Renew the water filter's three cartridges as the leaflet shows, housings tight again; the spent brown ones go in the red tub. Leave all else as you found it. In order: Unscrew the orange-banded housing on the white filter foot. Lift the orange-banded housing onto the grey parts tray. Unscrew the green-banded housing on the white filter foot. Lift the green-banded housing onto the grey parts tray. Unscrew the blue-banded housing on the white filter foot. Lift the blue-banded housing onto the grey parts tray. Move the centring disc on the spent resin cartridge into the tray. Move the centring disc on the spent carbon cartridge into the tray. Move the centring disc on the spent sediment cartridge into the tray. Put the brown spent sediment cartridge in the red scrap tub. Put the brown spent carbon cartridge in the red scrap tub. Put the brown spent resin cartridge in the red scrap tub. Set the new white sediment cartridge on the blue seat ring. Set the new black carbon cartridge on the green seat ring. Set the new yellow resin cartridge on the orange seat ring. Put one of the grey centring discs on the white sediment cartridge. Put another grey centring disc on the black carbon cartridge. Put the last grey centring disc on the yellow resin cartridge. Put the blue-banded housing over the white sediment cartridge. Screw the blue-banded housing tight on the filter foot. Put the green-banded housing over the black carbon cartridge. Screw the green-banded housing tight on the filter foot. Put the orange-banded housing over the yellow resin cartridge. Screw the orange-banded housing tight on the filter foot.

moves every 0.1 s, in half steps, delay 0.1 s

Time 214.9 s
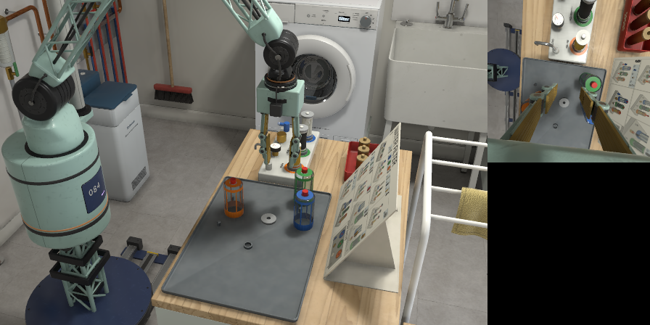C534 R522719579501600502596500471062e443547594

R471576428
R476580436
R479580444
R482570458
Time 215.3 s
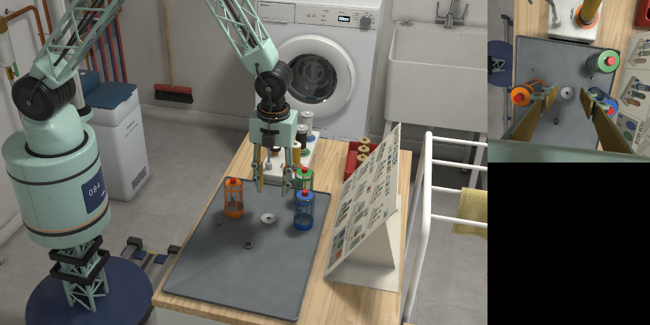C534 R517734564500600502596500471062e449553583

R486560469
R494542483
R499526492
hold
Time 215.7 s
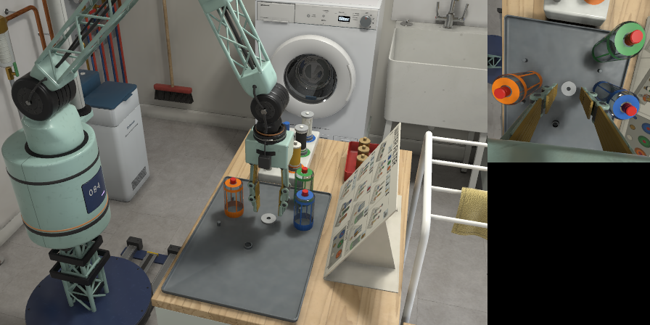C534 R514745558500600501596500471062e455560577

R500504500
hold
hold
R500508500
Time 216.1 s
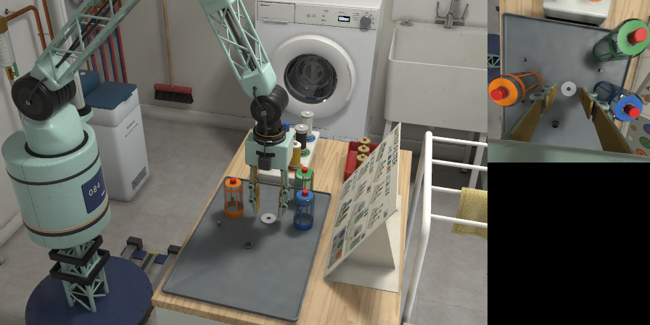C534 R514746558500600500596500471062e456561577

R500516500
R500526500
R500528500
R500524500
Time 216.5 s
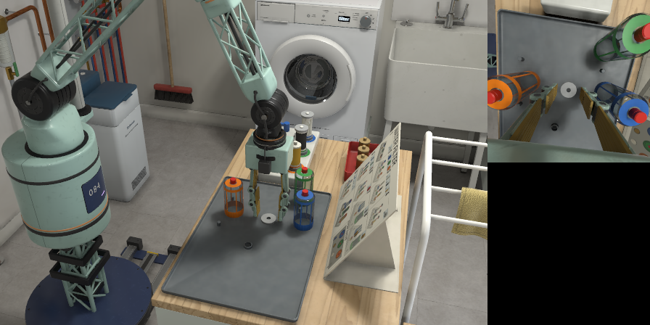C534 R514750558500600500596500471062e457563576

R500516500
R500506500
hold
hold
R500500500500500500474
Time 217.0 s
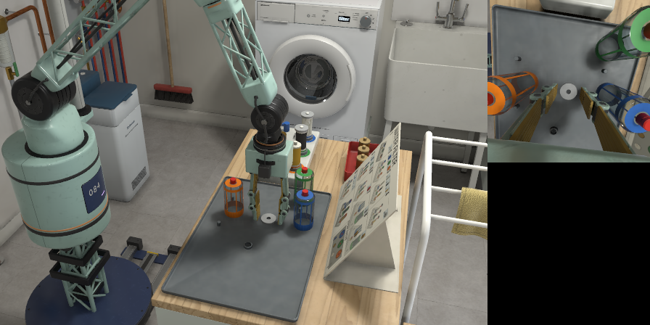C534 R514753558500600500596500471062e460565576

hold
hold
hold
hold
hold
